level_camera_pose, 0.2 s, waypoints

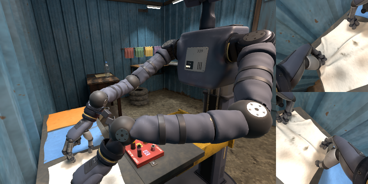R -241 386 475, 0 100 -3, -78 -1 -63, 50, tips 15 14 125, 24 79 126, 6 79 125, -10 40 66, -21 39 59. L -153 393 312, -2 100 5, 94 0 35, 0, tips 14 -45 124, 25 -52 126, 5 -55 123, -10 -43 56, -22 -42 51. Base. Camera 1207, -2 29 96, 100 5 0
R440597369500600497422499437050t500500500i500500500m500500500r500500500l500500500 L462598328498600505594500535000t500500500i500500500m500500500r500500500l500500500 B500500500

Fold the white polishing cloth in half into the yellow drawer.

R440597369499600498422498437050i500499500 L462599328498600505593500535000t506468481i493520491m500512494
